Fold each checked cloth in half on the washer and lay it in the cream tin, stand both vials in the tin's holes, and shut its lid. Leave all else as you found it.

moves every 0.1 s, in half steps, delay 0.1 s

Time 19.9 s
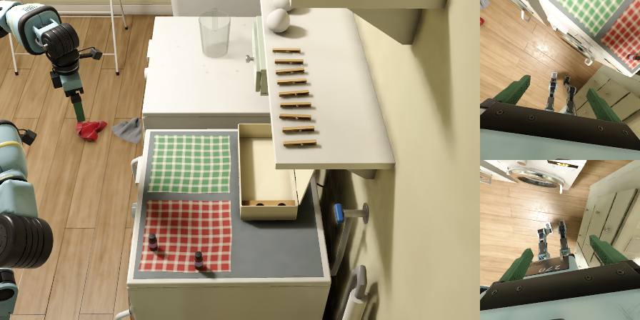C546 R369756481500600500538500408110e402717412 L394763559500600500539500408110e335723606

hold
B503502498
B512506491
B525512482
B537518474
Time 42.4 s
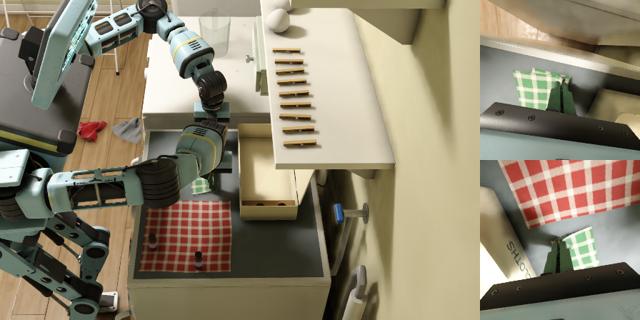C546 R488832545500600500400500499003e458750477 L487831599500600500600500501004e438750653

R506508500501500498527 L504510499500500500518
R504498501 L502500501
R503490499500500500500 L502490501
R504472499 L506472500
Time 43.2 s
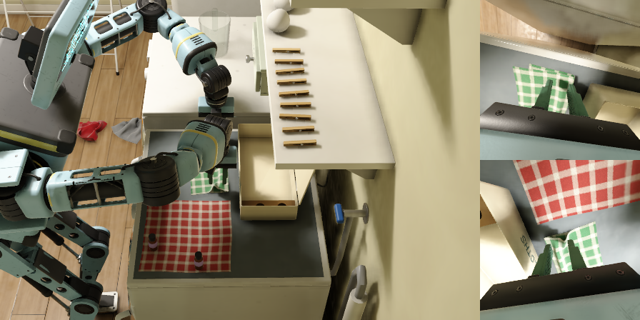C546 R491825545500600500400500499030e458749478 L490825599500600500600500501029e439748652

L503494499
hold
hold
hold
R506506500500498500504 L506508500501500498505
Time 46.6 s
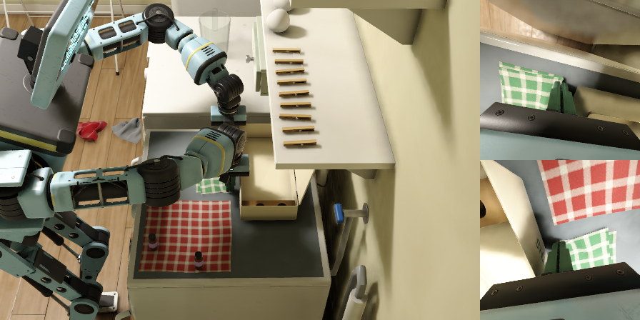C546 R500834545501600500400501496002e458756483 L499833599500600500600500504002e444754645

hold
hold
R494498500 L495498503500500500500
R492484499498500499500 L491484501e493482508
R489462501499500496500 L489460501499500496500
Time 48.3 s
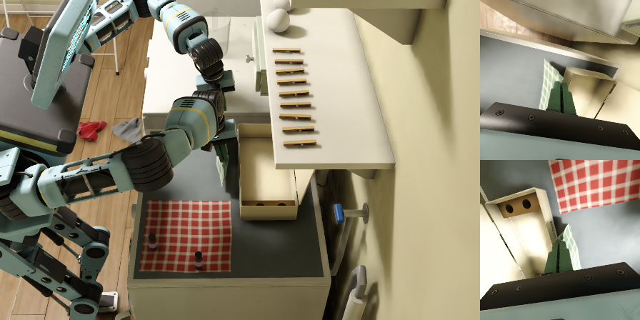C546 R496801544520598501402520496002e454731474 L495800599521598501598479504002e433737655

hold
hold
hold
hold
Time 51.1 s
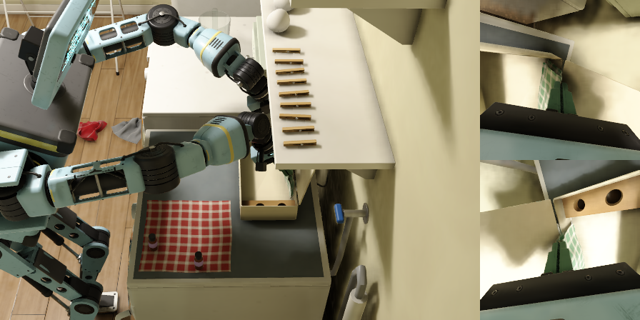C546 R541808537549587501413549499002e457748485 L540807592549587501587451501002e450747633

R439554499499500535500 L439556501499500534500
R439554501499500535500 L439552499499500535500
R441552499499500535500 L441550499501500536500
R449548500499500534500 L448548498499500534500
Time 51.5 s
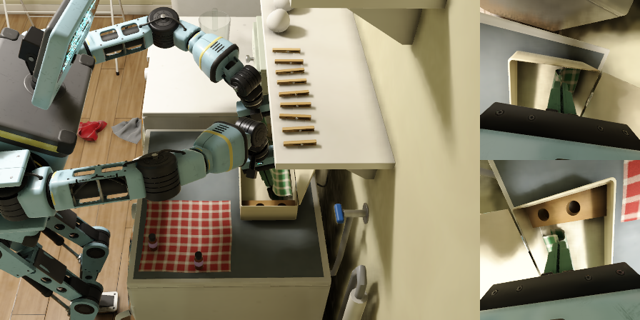C546 R528820537527596500404527498002e458752484 L527819592527596500596473501002e450750634

R458544499501500530500 L458544499499500529500
R470536501501500522500 L470534501499500521500
R481526500499500515510 L481524500501500515510
R490514499499500508500 L492514499501500509500
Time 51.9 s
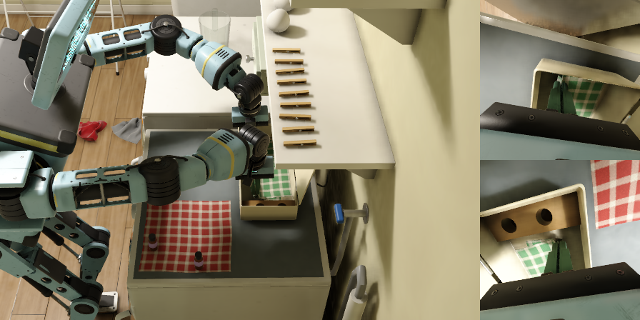C546 R519829537506600501400506498002e458759487 L518828591506600500600494502002e451756631

R496506501501500504511 L498508499501500504511
hold
hold
hold
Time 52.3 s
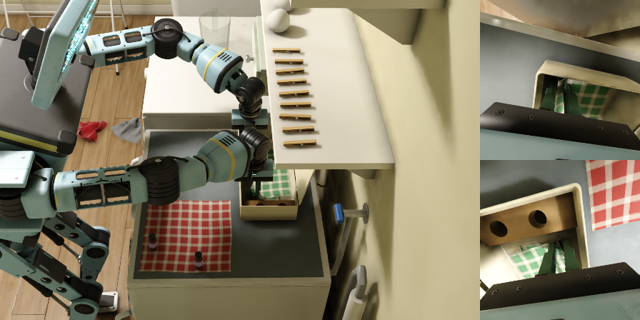C546 R517831537502600500400502498015e458761489 L517830591502600500600498501015e452757630

R504490501499500497500
R508480503499500496500
R520478504499500489500
R534484505501500485500
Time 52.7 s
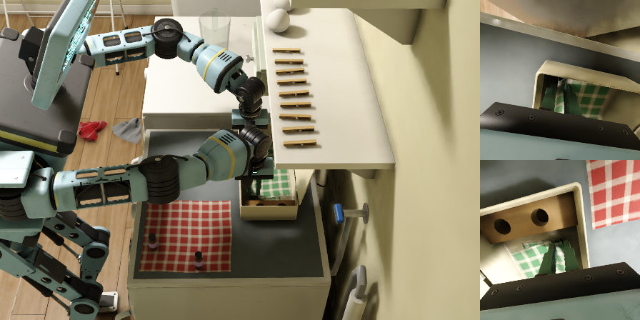C546 R518829538503600500400503498015e458760489 L517830591502600500600498501015e452757630

R543498504501500484500
R546514501499500483500
R532524500500500487500 L500500500
R515526501
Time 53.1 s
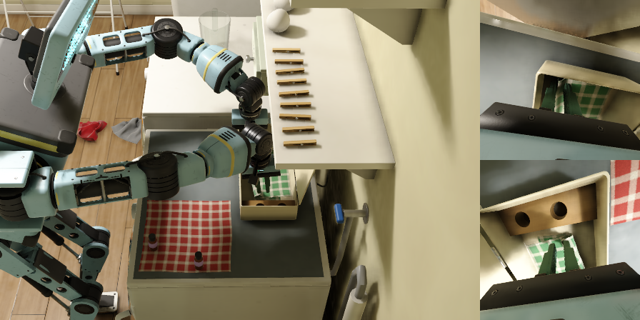C546 R526828538515599500401515498015e457761493 L517830591502600500600498501015e452757630

R504524499
R497516501
R492508499
R485504499
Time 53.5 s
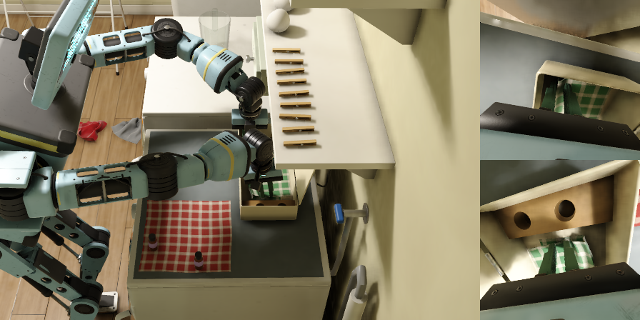C546 R528833538517598500402517498015e456764495 L517830591502600500600498501015e452757630

R481504500
R479504499
R479504499
R479504499e503484480
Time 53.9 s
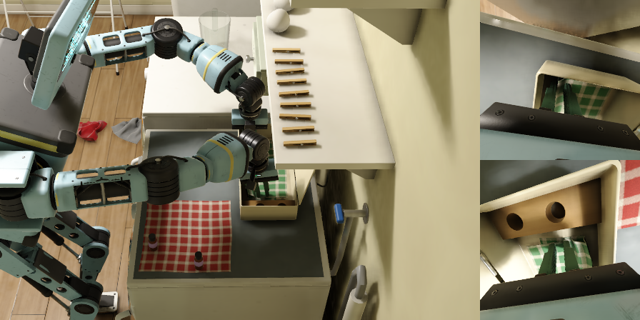C546 R525833538518598500402518498015e457762489 L517830591502600500600498501015e452757630

R485504499
hold
hold
R498504499
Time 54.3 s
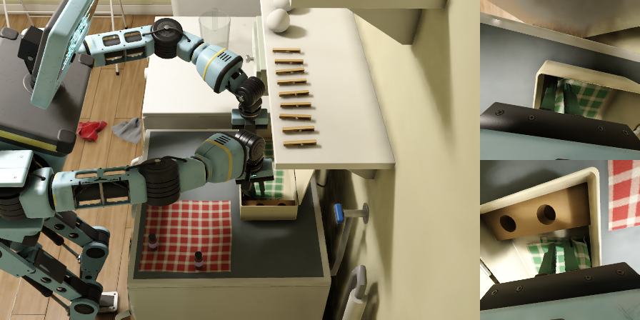C546 R522833538518598501402518498015e458759486 L517830591502600500600498501015e451757630

hold
hold
R500496500
R506486502499500497500
R523480501499500491500
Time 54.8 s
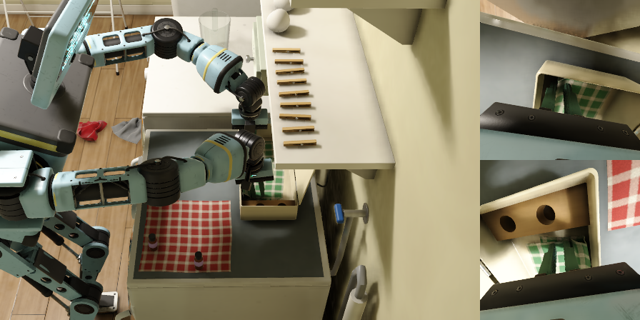C546 R522833538517598501402517498015e458759486 L517830591502600500600498501015e452757630

R542480501501500485500
R559488501501500477500
R569494502501500473500
R563500502500500475500
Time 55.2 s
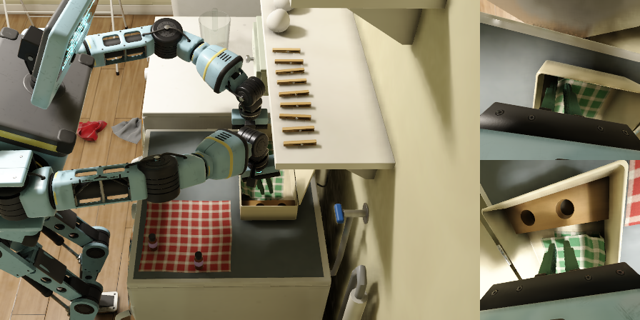C546 R530829538528596501404528498015e457759489 L517830591502600500600498501015e451757630

R551506500499500478500
R530514499501500485500
R510522501
R500516500500500500500
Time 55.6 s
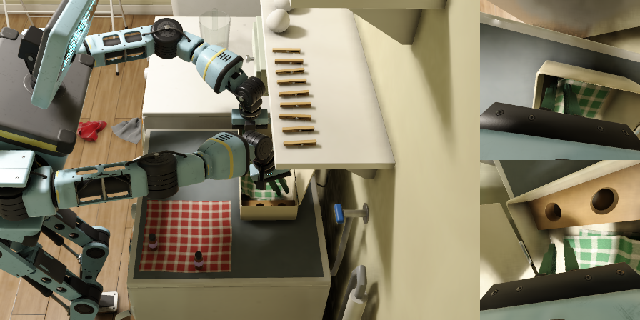C546 R540830539542591501409542498015e456763494 L517830591502600500600498501015e452757630

R494510500499500504500
R485508499499500508500
R477506501500500513500
R475506500501500515500
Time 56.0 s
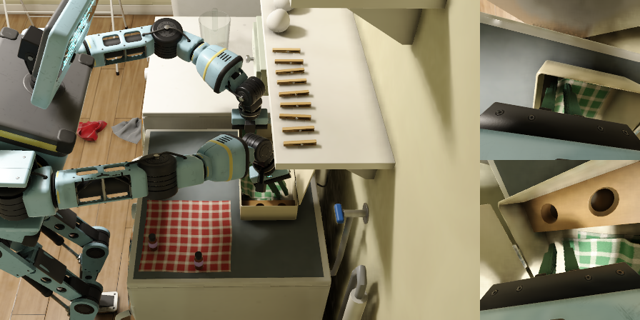C546 R539832539540592500408540498015e456764495 L517830591502600500600498501015e451757630

R479506499500500513500
R485506499499500508500
R491506501500500506500
hold
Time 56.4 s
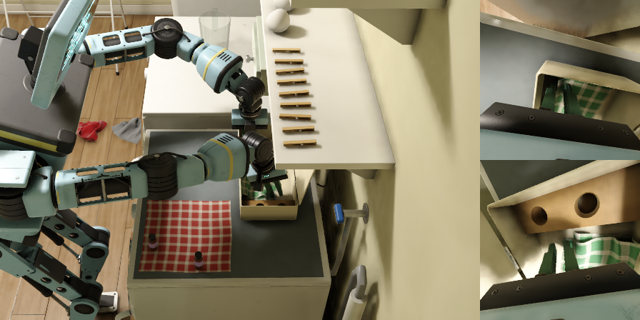C546 R535832539532595501405532498015e456764494 L517830591502600500600498501015e452757630

hold
R498496499
R496486501499500502500
R490476499501500504500
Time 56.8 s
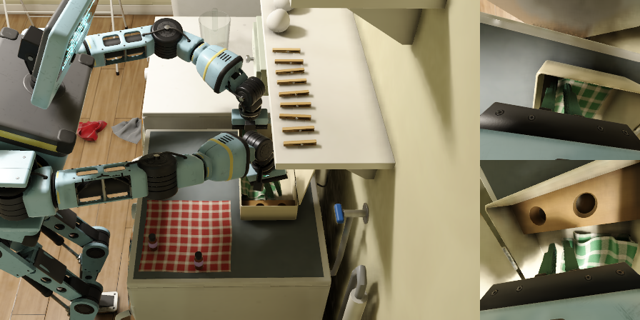C546 R535832539531595501405531498015e456764495 L517830591502600500600498501015e452757630

R479474499500500506500
R460482499501500511500
R445496501499500515500
R450508498500500513500
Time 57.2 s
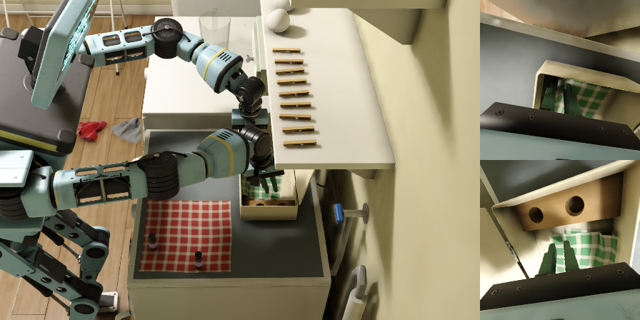C546 R530828539526597501403526498015e457759490 L517830591502600500600498501015e451757630

R465516499499500508500
R484522499500500506500
R496526501
R504520501500500500500
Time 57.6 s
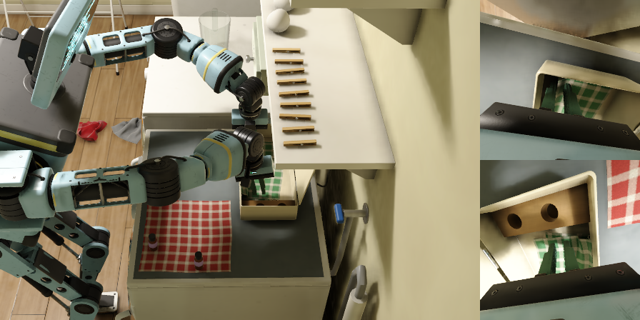C546 R522831538519598500402519498015e458758485 L517830591502600500600498501015e452757630

R508510501
R516504501501500498500
R523504501501500498500
R525506500499500497500
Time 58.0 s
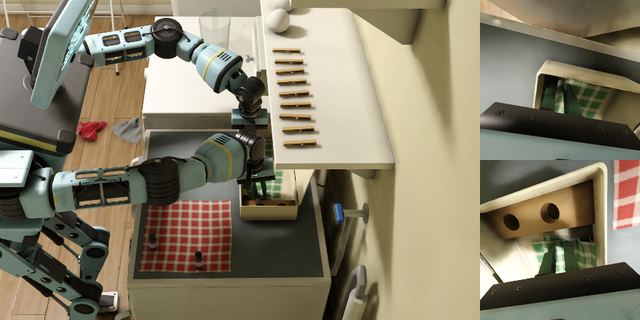C546 R524833538520598501402520498015e458760487 L516830591502600500600498501015e451757630

R525504500499500496500
R523502499
R522498499
R515484501501500498500
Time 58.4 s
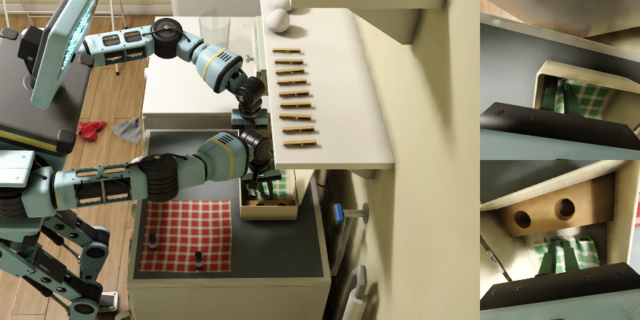C546 R529833538522598500402522498015e456763493 L517830591502600500600498501015e452757630

R506470500
R503466499
R502474501
hold
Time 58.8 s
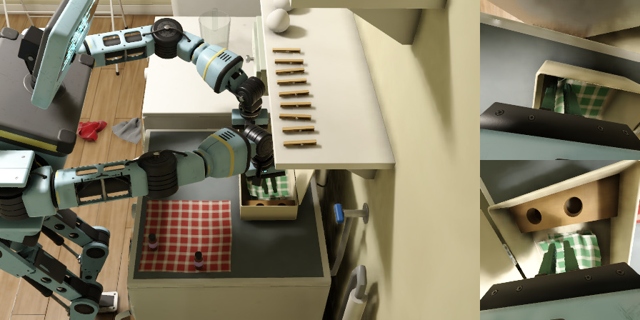C546 R531827538522597500403522499015e456761494 L517830591502600500600498501015e452757630

hold
R500500500
hold
hold
R501490498 L500492500
